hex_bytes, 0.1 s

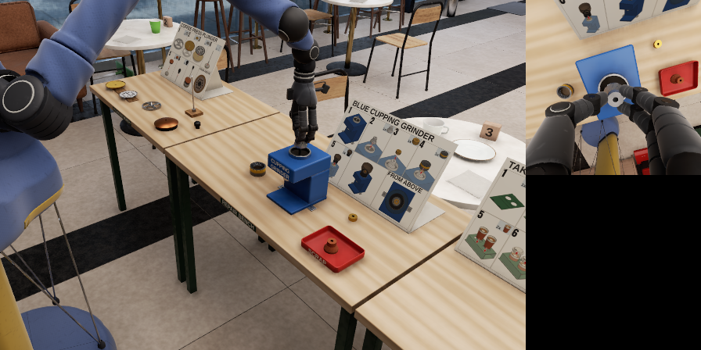R 133 665 1287, 1 100 -4, 31 -4 -95, 15, tips 0 -19 176, 15 19 178, -15 17 178. Base. Camera 1683, 1 53 84, 100 -2 0

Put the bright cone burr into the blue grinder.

80780381C800800800FF8800800800800800800800800800800800800
